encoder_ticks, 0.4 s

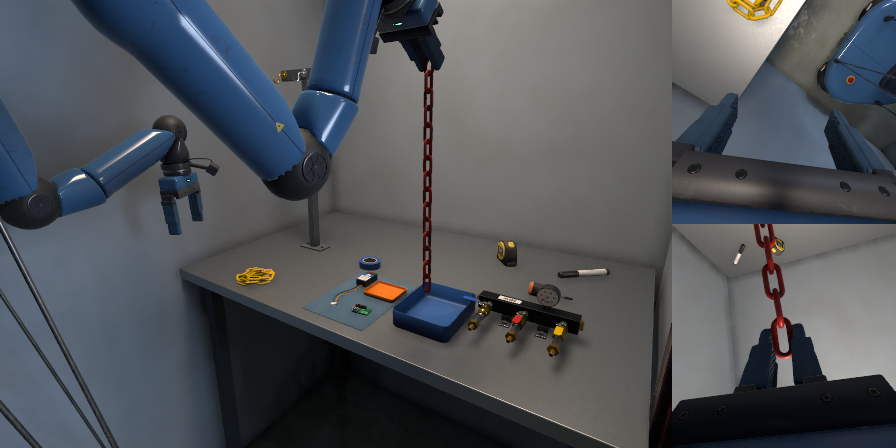R joints 17 34 126 5 -109 -2, 613 -356 524, 76 -15 -63, 19 98 0, 20. L joints 0 8 107 1 -113 113, 477 210 181, 3 -1 -100, -93 -37 -2, 94. Torso joints 793. Base. Camera -116 -621 457, 80 52 -29, 54 -84 -3
2236,2439,3479,2101,806,2023,20,2044,2139,3267,2058,759,3328,94,793,0,0,2048

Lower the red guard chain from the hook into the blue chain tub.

2262,2423,3482,2114,818,2016,0,2044,2139,3267,2058,759,3328,94,793,0,0,2048
